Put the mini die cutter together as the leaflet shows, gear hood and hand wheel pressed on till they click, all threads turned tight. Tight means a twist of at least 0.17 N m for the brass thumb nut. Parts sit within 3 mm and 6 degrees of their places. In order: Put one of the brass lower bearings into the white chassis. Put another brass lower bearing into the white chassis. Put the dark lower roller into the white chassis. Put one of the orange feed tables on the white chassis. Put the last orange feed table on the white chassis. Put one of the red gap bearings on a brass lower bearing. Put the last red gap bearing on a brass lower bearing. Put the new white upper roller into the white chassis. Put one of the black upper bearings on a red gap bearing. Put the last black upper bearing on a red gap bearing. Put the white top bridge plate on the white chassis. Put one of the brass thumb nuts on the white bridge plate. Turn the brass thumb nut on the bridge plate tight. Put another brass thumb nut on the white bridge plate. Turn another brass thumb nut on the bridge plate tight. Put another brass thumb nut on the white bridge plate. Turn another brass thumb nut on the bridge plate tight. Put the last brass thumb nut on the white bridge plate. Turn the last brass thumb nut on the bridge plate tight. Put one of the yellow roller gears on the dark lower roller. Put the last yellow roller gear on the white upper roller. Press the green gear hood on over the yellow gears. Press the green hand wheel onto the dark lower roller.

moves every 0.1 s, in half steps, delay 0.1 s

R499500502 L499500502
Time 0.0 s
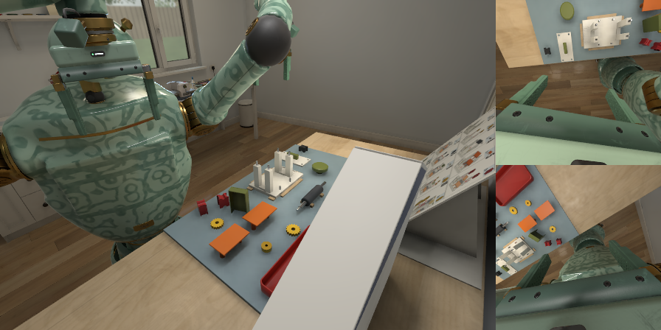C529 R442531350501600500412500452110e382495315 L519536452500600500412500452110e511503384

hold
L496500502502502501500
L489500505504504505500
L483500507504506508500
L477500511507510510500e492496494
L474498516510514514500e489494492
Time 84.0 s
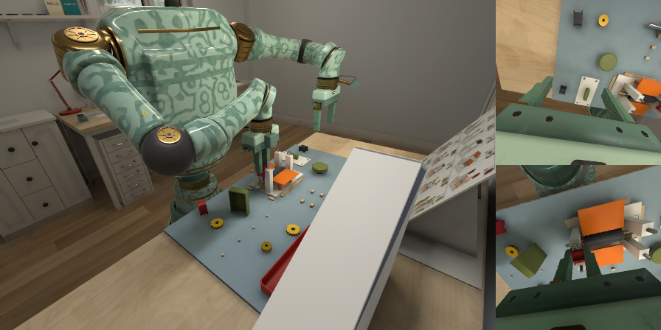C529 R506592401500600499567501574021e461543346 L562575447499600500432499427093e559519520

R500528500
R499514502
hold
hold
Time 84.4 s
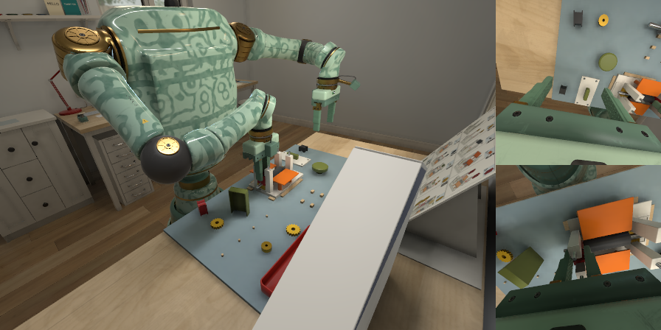C529 R506597401500600498567501574021e459548348 L562575447499600500432499427093e559519520

R499500502500500500510 L512500514
R499496502 L525500530
R499474502 L539498548
R497448500 L548498557
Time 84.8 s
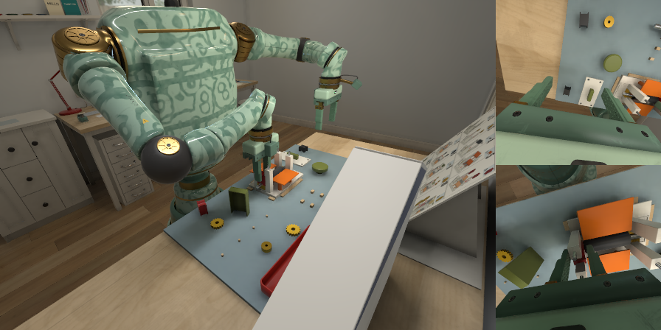C529 R506597401500600498567501574031e459548348 L566575451499600500432499427093e558517522

R498428499 L551498559
R497424498 L549498555
R485442490500506500500e507456476 L539498545
R471466482502510501500e488476472 L527498534
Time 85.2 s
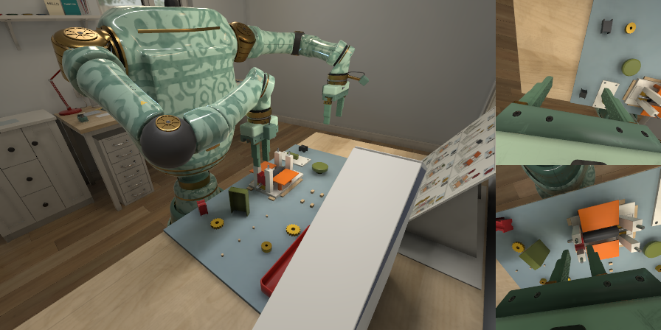C529 R506584401501600498567501574031e463538344 L575575461499600500432499427093e553511530

R465486477502510501500e479488470 L513498517
R466494478500510500500e477492474 L504498505
R462502478500512500500e471498475
R455506473500514500503e462502470
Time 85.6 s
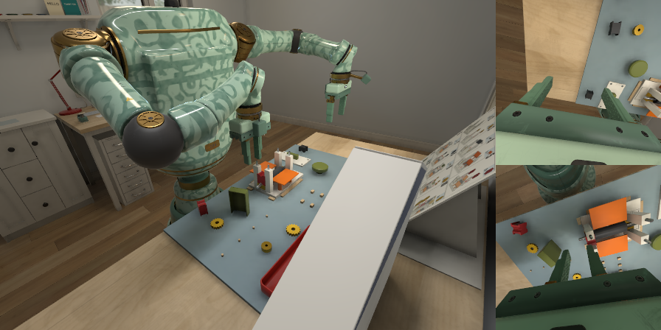C529 R499579397501600499573500568031e460535338 L579575466499600500432499427093e551509532

R439514461500520503500e443506459
R423520450500524503504e422508451 L498500499
R412524444500528500500e401512449
R408528444500528500500e389514455
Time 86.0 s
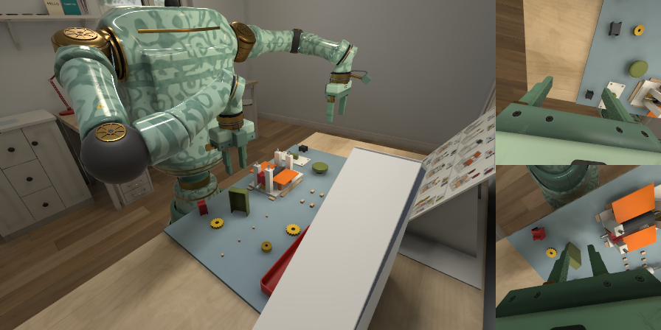C529 R485583388500600499582500557035e448536330 L579575466499600500432499427093e551509532

R416542449502526501500e385524469
R429556454502522501500e387532486
R449556468499516502500e412532499
R468546479499510502500
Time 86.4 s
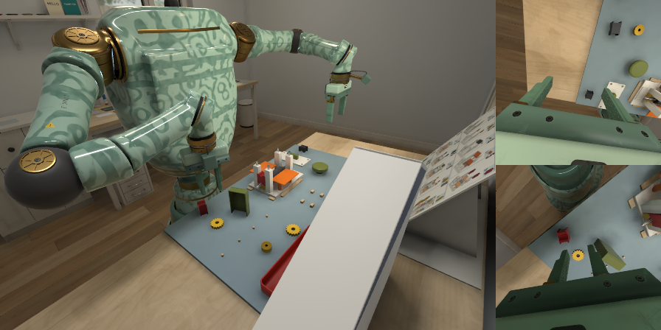C529 R468592378500600500591500541035e424541323 L579575466499600500432499427093e551509532

R484526491
R495510497500502500500
hold
hold
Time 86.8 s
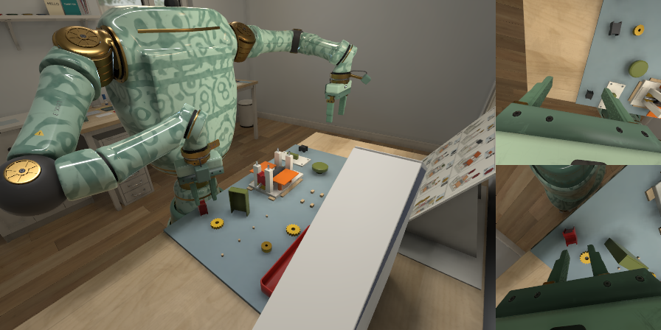C529 R466597376500600500592500538035e416544324 L579575466499600500432499427093e551509532

B499500500
B492500500
B483500500
B480500500
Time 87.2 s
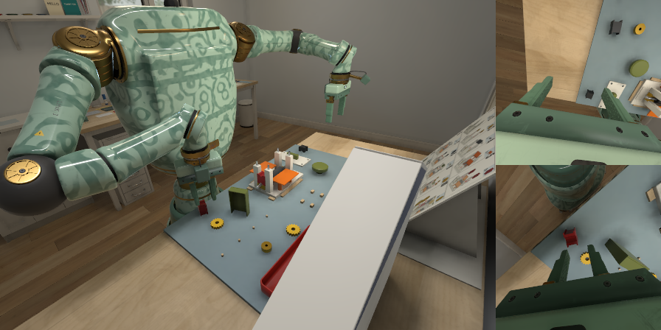C529 R465597377500600500592500538035e415544325 L578575467499600500432499427093e551509533

B486500500
hold
hold
hold
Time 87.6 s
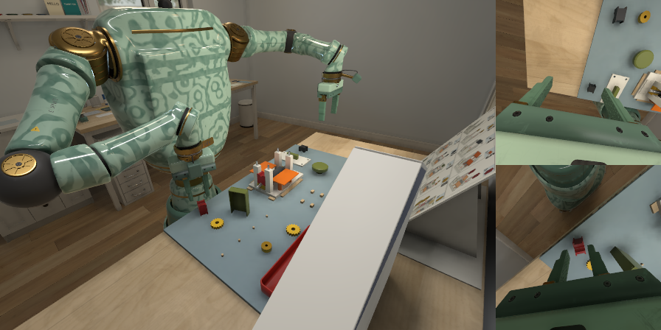C529 R460597381500600500592500538035e411544329 L574575470500600500432499427093e546509537

hold
hold
hold
hold
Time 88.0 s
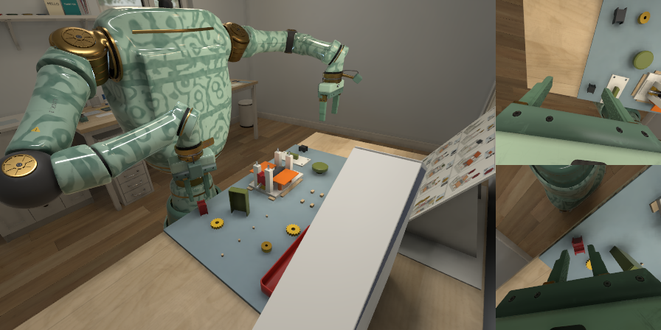C529 R461597381500600500592500538035e411544328 L574575470500600500432499427093e547509536

hold
hold
R500516500
R500534500
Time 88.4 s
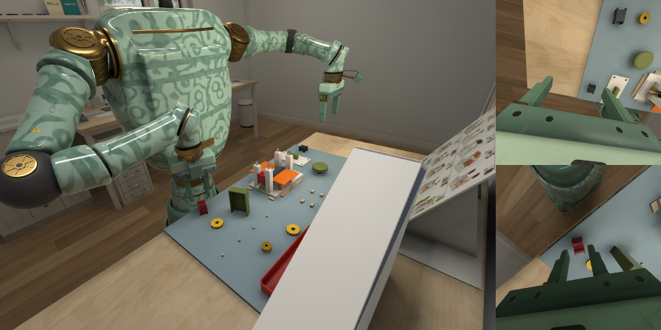C529 R461597381500600500592500538035e411544328 L574575470499600500432499427093e547509536

R497540500
R499534502
R500520500
R500508500
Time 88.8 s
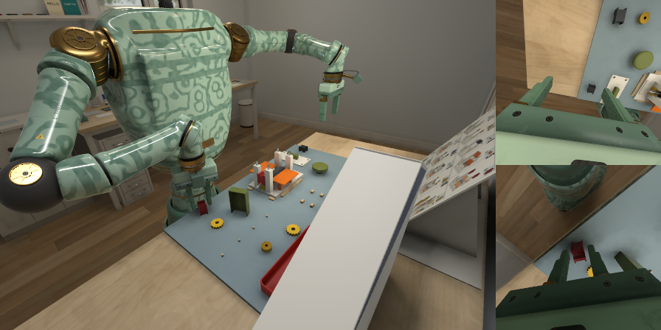C529 R460605381500600500592500538035e409548331 L574575470499600500432499427093e547509536

hold
hold
R500498500500500500465
hold
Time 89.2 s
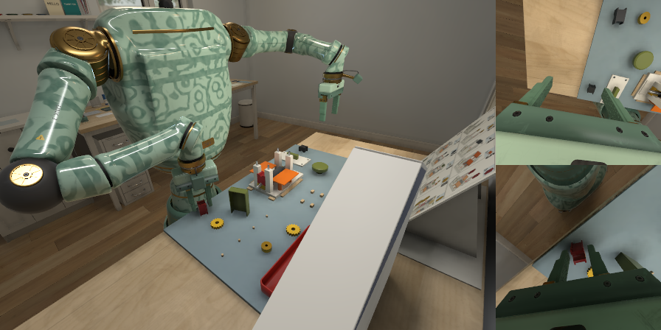C529 R461605380500600500592500538030e408548331 L574575470499600500432500427093e547509536

hold
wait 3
R499474502
R504448505500498500500
R524436517500494500500
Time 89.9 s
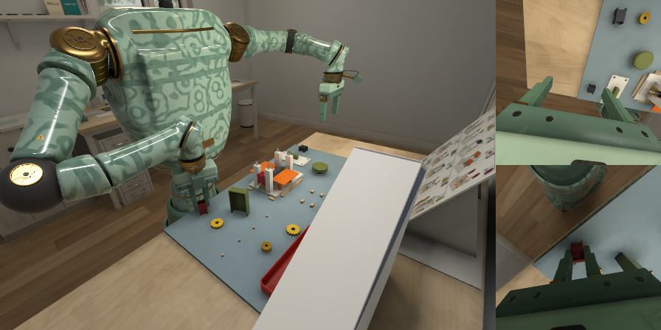C529 R461603380500600500592500538021e409547330 L574575470499600500432500427093e547509536

R547436531500490500500
R566440542500486500500
R577446550500484500500
R582448554500484500500e617470532
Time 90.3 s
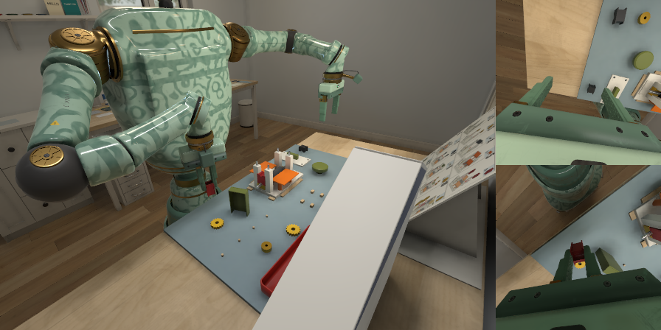C529 R469590386500600500590500544021e425541329 L574575470499600500432500427093e547509536

R581448555500484500500e607470540
R578450553500484500500
R574454551500484500500
R561464541501488498500
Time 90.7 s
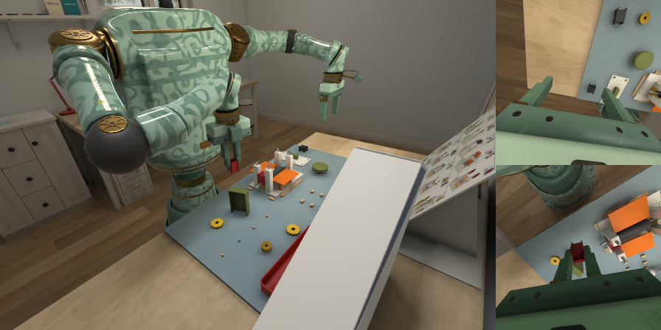C529 R486580397500600499584501554021e448534337 L574575470500600500432500427093e547509536

R547476531501492498500
R534490522501494498500
R530496519500492500500e521506525
R537500524500492500500
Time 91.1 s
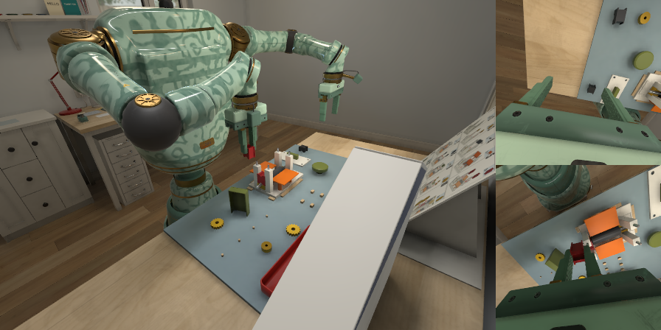C529 R497575404500600499580501560021e459529344 L574575470499600500432500427093e547509536

R548500532500490500500
R565500544501488498500
R579498552501484498500
R580498553500484497500e545510579
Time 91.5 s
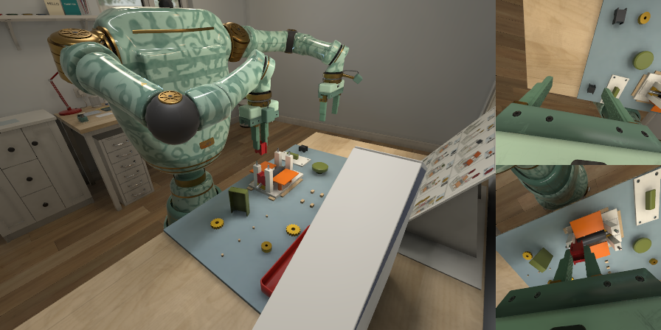C529 R508575411499600500575501566021e466530353 L574575470499600500432500427093e547509536

R571500548500486497500
R552502535500490497500
R534508522500494497500
R516524512
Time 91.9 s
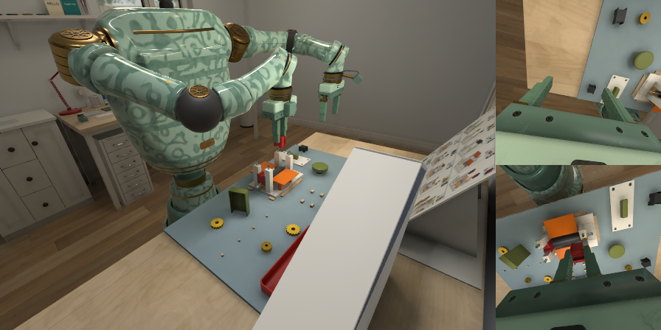C529 R522575420499600499568501573021e474531368 L574575470499600500432499427093e547509536

R505534503501498498500
R500524500
R498510499
hold
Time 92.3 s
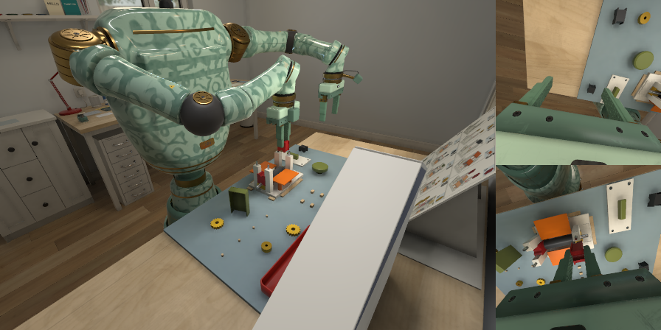C529 R525580421500600499567501574021e474535371 L574575470499600500432499427093e547509536

hold
R501506498500502500500
R501514498
R500516500
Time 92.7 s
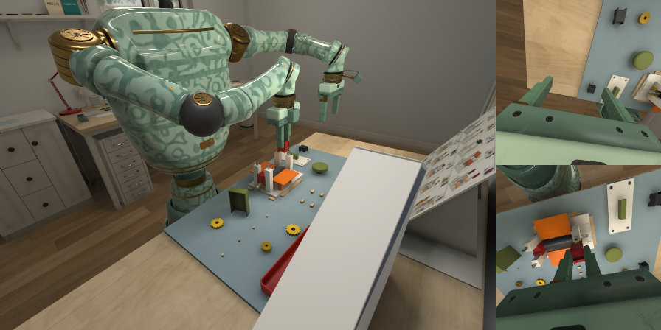C529 R525581421500600499567501574021e474535371 L574575470499600500432499427093e547509536

R498512499
hold
hold
hold
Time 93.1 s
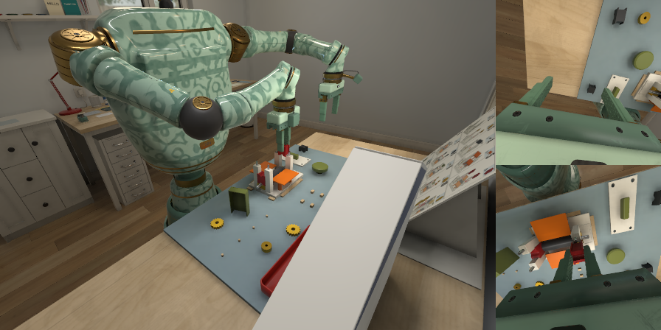C529 R525584421500600500568500574021e473537372 L574575470499600500432499427093e547509536

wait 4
R500518500
R498540499
R498552499
R498550499
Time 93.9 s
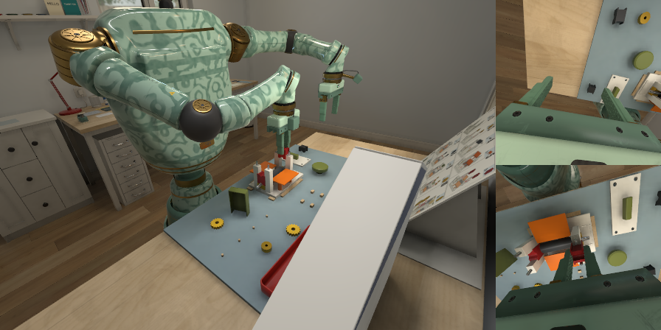C529 R525588421500600499567501574021e472540373 L574575470499600500432499427093e547509536

R498540499
R498530499e490520510
R498516499e493514510
hold
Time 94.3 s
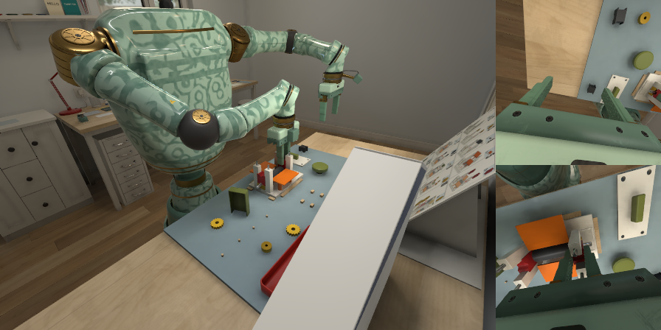C529 R525596421500600500567500574021e470545375 L574575470499600500432499427093e547509536

hold
hold
R498500499500500500510
hold
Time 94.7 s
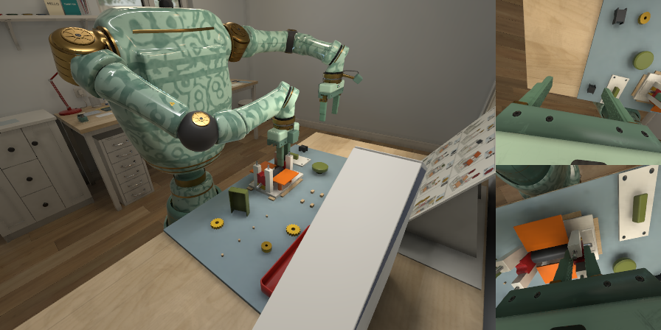C529 R524597421500600499567501574022e469545375 L574575470499600500432499427093e547509536

hold
hold
R500484500 L497502488500506500497
R500460500 L490506466500516500500
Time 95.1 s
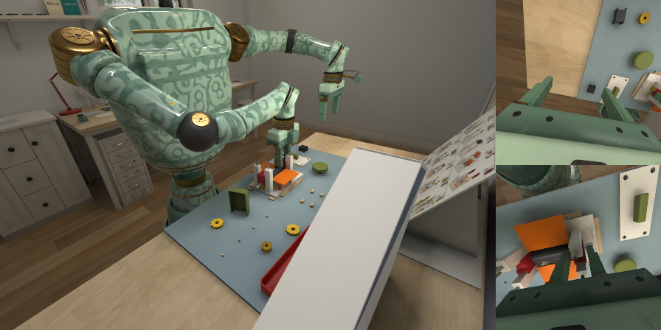C529 R524597421500600499567501574031e469546375 L574575470499600500432500427092e547509536

R498438499500502500500 L484510440500530500494
R497424498 L479514419500540500500
R484430481502514501500 L477518405501546498495
R461452455500536503500 L475520401501548498500
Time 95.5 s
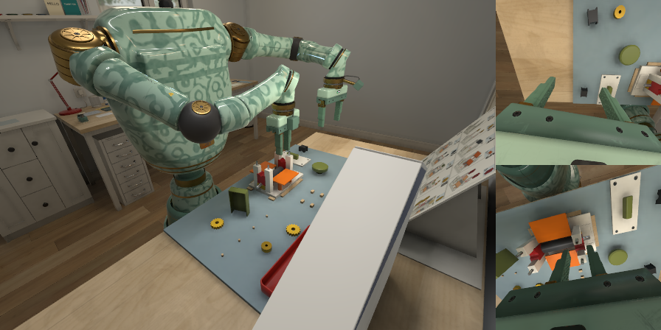C529 R524584420500600499569500573031e472539372 L571578457499600500417499444079e551516529

R442474429500556503500 L475520398500548500494
R431488418499566502500 L475518398500548500500
R427494413499570502500e439484402 L475518401498548499494
R425498412500570503500 L475518401498550499500
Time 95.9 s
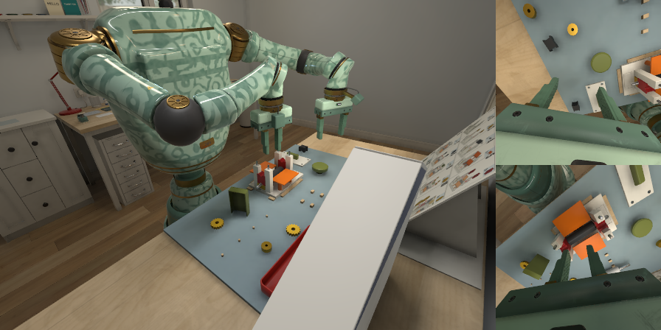C529 R512578406500600499592500540031e467533355 L565582436499600501403500476067e558528510

R427498413500572503500 L475518401500550500495
R427496413500572503500 L473520400500548500500
R424496414500572503500e413480425 L475520401498548499494
R424498414500570503500 L474518403498548499500
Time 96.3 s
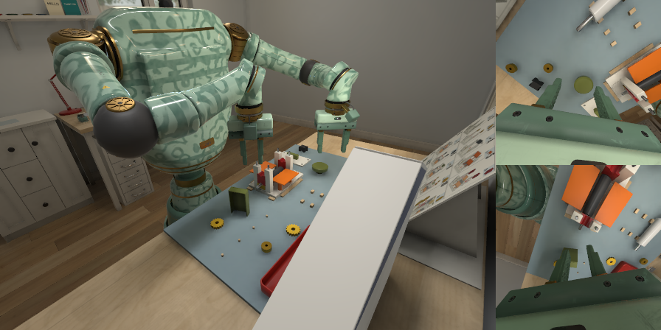C529 R497577388500600500600500490031e451528337 L560586415499600501401499512056e559536489

R426498415499570502500 L474518403498548499494
R427496413499570502500 L475518401498548499500
R427496413500572503500 L477520402498548499495
R427498413500572503500 L476518404500548500500
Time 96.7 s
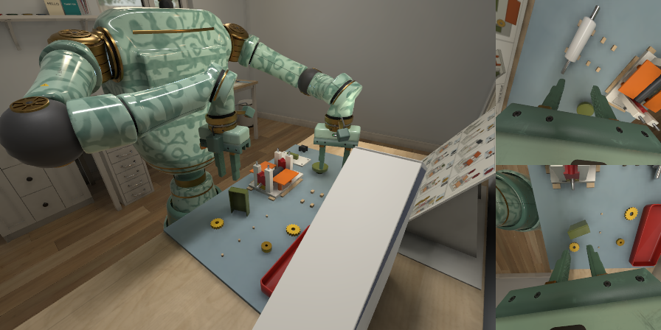C529 R482577371500600500583500444031e431524324 L555591394500600500411499546045e555540469

R427498413499570502500e379484477 L479522419500540500500
R427496413499570502500 L486530443498526499500
R427496416499570502500 L494528474497514498500
R429496417499570502500 L499516492
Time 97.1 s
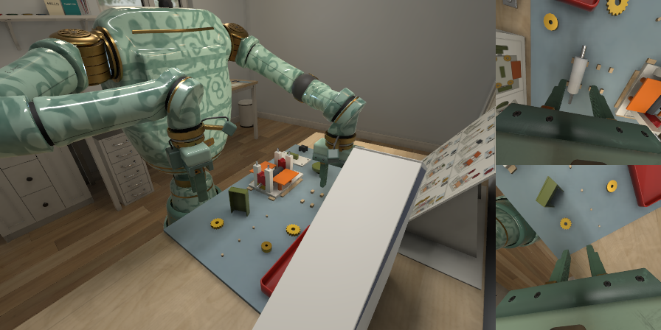C529 R467576353500600500544500410031e406520319 L551596379500600501425499567045e547542452

R430496415500568500500 L503504500498500499497
R432496417500566500500 L502500501500500500497
R439496427499560502500
R452496443499546502500 L499500502
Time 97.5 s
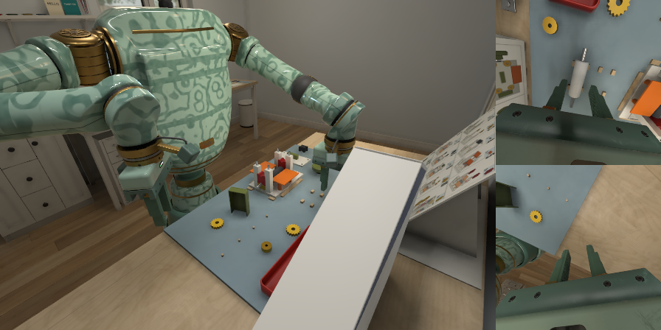C529 R454575337501600500502500400031e383514322 L551597378500600500426500568042e546543451

R468498465499530502500
R486498485
hold
hold
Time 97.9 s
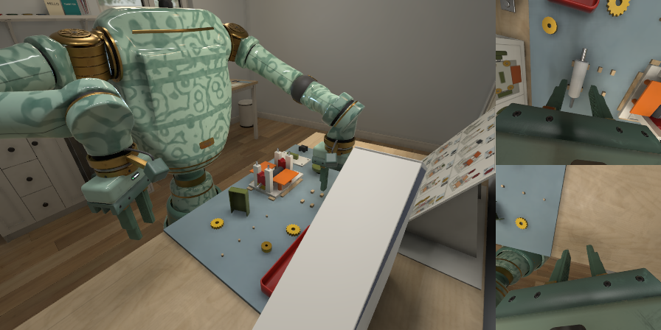C529 R446575329500600500478500402031e375512324 L551597378500600500426500568042e546543451

hold
hold
L502514501500498500500
L503530500
L503536500
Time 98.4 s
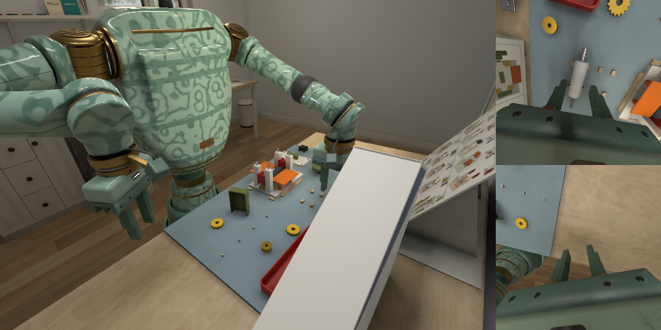C529 R447575329500600500478500402031e375512324 L551598379500600500426500567042e545543451

L500532500
L499530502
L499528502
L500518500
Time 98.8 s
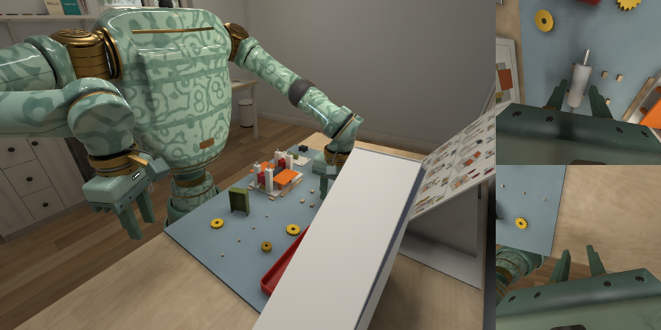C529 R447575329500600500478500402031e375512324 L551606378500600500426500567042e543546450

hold
hold
L499498502500500500460
L500498500500500500460
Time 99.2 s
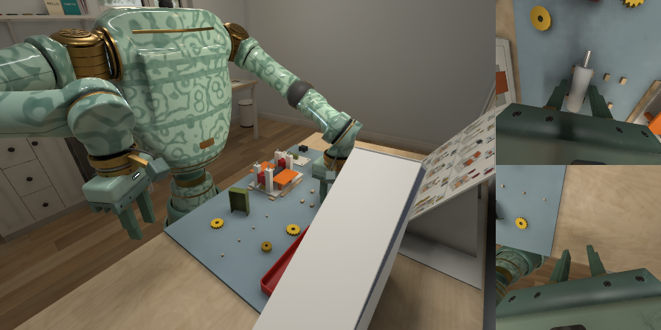C529 R447575329500600500478500402031e375512324 L551608378500600500426500567042e542547450

L500498500500500500472
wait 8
L502496501
hold
hold
hold
L499474502
L495450504
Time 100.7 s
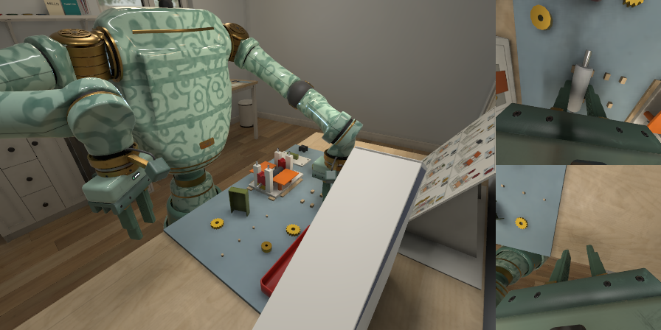C529 R447575329500600500478500402031e375512324 L551608378500600500426500567027e542547450

L477436518
L460432535
L444436551
L435442559
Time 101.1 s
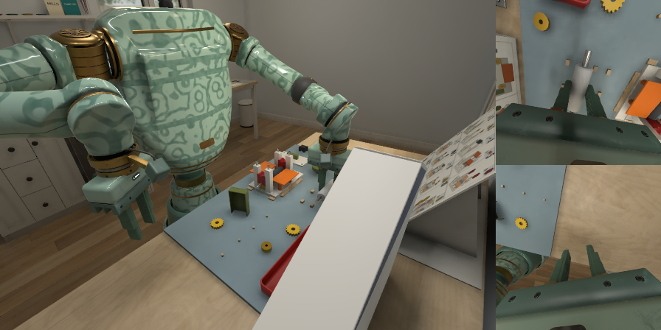C529 R447575329500600500478500402031e375512324 L547597382500600500426500567027e547544455

L430448563500500503500
L430448563
L430448563e524474532
L434450561
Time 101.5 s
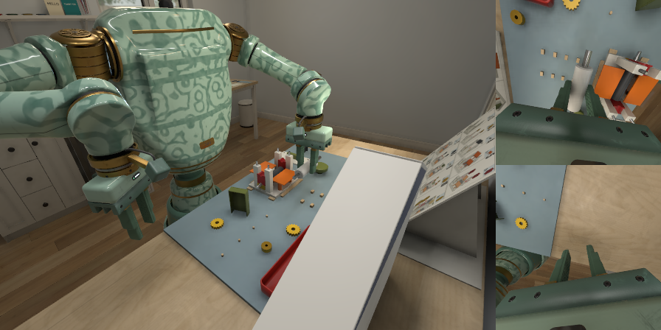C529 R447575329500600500478500402031e375512324 L534586394500600499426500567027e553540464

L443464552
L452476542
L460488535
L465496532
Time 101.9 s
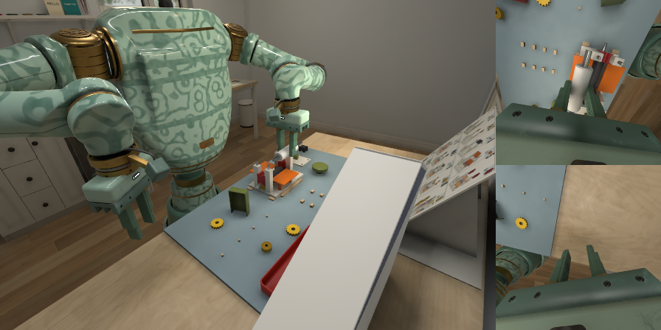C529 R447575329500600500478500402031e375512324 L522578405500600500426500567027e557535468

L466510530499500502500
L470522528
L482532519e488534513
L491534509
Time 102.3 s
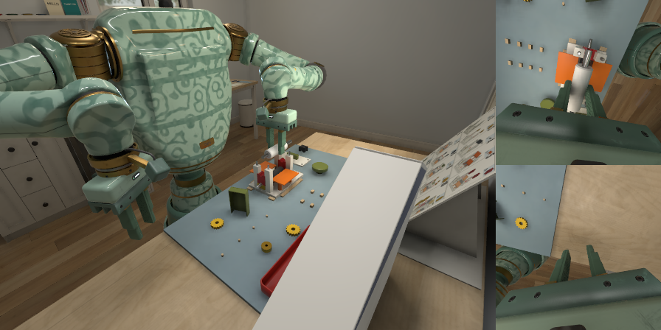C529 R447575329500600500478500402031e375512324 L516580411499600499426500567027e557537471

L497522500
L500506500
hold
hold
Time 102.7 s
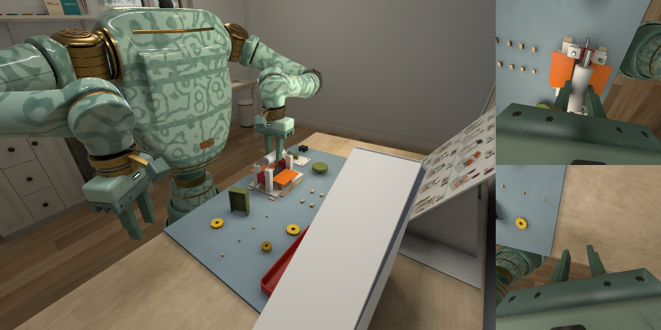C529 R447575329500600500478500402031e375512324 L515585412499600499426500567027e555542472

L497510500503502500500
L497524500
L496526502503500500500
L499518502
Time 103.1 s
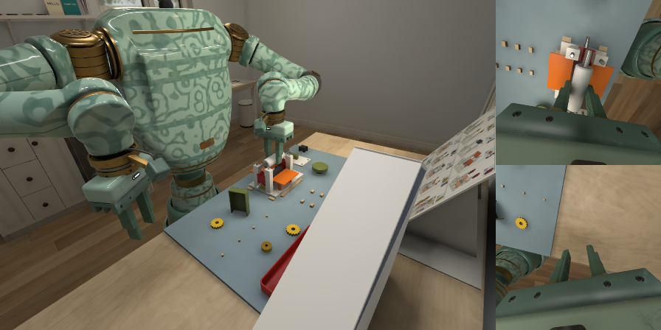C529 R447575329500600500478500402031e375512324 L514589412499600501426499568027e554543472

L499514502
L499516502
L499518502
L500516500
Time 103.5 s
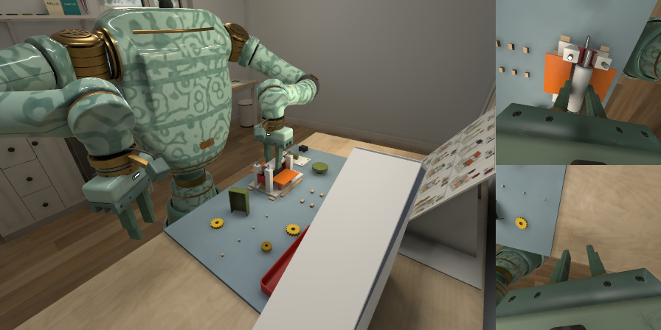C529 R447575329500600500478500402031e375512324 L514593412499600501426498567027e552546473

hold
hold
hold
L499502502500500500510
hold
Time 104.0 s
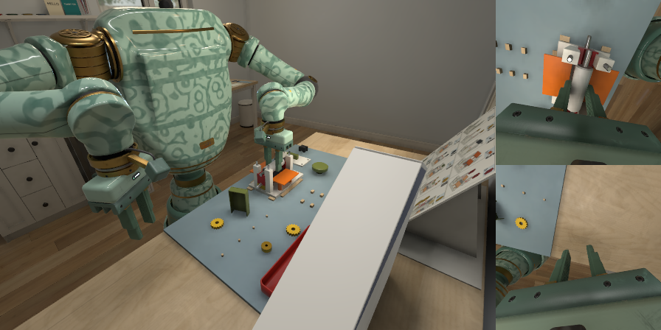C529 R447575329500600500478500402031e375512324 L514595412499600501426499567027e552547474

hold
L500500500
L500486500
L500460500
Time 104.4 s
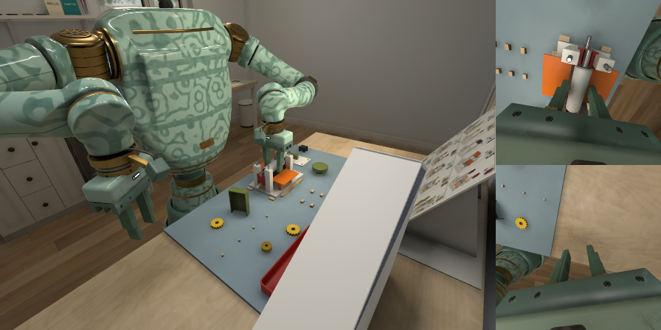C529 R447575329500600500478500402031e375512324 L514595412499600501426498567037e552548474

L504438508498494499500
L514430522500482500500e530448509
L520440534500476500500
L520462537500474500500
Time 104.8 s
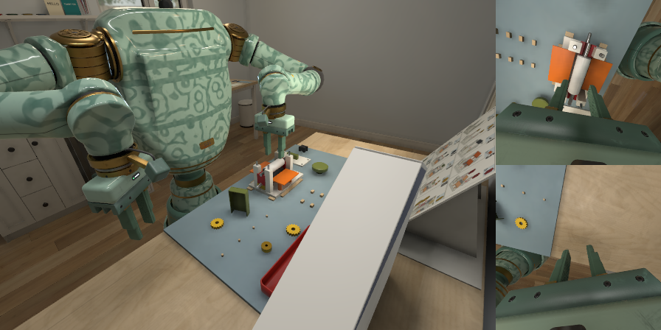C529 R447575329500600500478500402031e375512324 L516583415499600501421499561037e556539473

L520482534500474500500
L520494534502476501500
L524500539502472501500
L532502552500462500500
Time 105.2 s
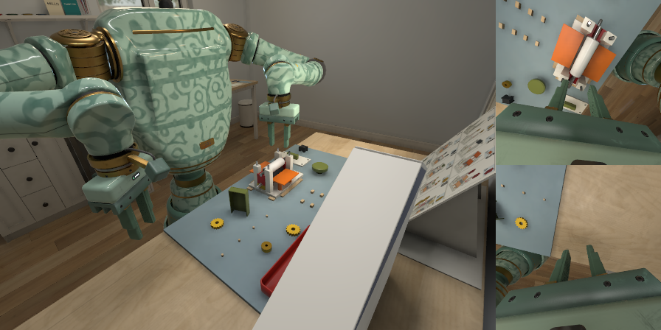C529 R447575329500600500478500402031e375512324 L520579422499600501411499546037e560534481

L541508569501450498500
L549520582501440498500e489492615
L554532590500434500500e476488626
L556536594500432500500
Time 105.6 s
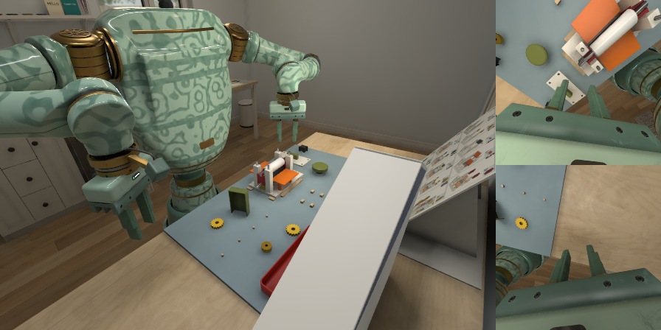C529 R447575329500600500478500402031e375512324 L529582437499600501400499510037e559531500

L557536592500432500500
L555536591501432498500
L555536591501434498500
L556534590500434497500
